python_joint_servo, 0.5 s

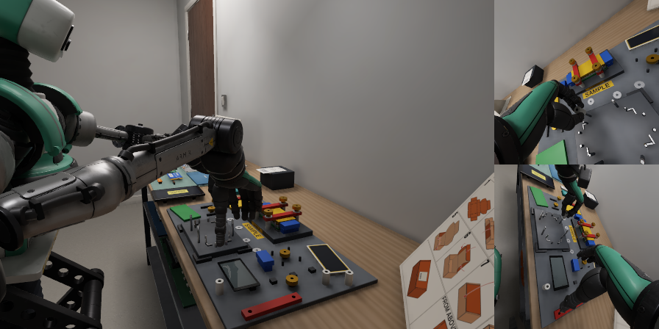R joints 57 85 -46 131 94 -58 -7, 404 -212 150, 1 0 -100, 64 77 1, 96, tips 15 -12 123, 21 106 124, 4 106 125, -13 107 122, -28 104 102. L joints 76 35 -77 119 37 -96 86, 478 50 95, 3 -1 -100, -99 -17 -3, 6, tips 15 -36 124, 24 -57 126, 6 -58 125, -10 -43 56, -22 -42 51. Torso joints 251. Base. Camera 212 -714 400, 40 89 -23, 91 -41 1
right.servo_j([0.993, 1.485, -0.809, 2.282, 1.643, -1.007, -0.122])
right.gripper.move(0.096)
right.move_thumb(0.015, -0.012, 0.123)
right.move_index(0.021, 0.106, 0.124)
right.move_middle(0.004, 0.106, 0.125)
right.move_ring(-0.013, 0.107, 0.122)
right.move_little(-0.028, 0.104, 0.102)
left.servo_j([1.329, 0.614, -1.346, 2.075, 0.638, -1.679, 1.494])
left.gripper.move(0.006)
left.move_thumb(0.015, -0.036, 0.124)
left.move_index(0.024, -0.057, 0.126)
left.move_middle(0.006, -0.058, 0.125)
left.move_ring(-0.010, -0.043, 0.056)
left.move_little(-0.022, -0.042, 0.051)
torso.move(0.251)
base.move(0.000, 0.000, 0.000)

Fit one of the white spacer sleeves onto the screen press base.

left.servo_j([1.281, 0.617, -1.382, 2.058, 0.578, -1.635, 1.509])
left.gripper.move(0.005)
left.move_ring(-0.010, -0.044, 0.056)
left.move_little(-0.021, -0.042, 0.051)
